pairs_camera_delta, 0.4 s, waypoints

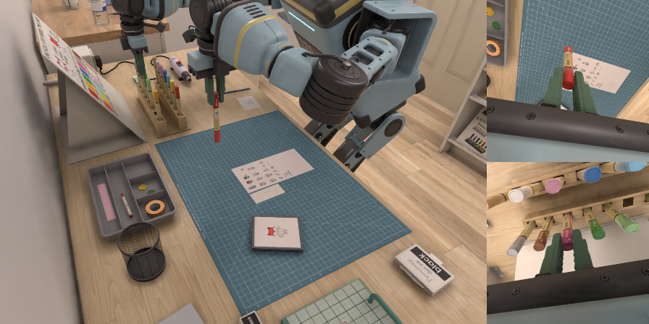R -337 -307 1115, -1 76 65, 45 59 -67, 15. L -69 -158 836, -1 76 65, 85 -34 41, 15. Base. Camera 652, 1 -76 -65

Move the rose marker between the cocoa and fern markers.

R: position x=+0 y=+9 z=+8 rotation rx=-0.4 ry=+0.1 rz=+0.1 grip=-15 | L: position x=+0 y=+0 z=+0 grip=-15 | base forward=+0 left=+0 turn_left=+0.0
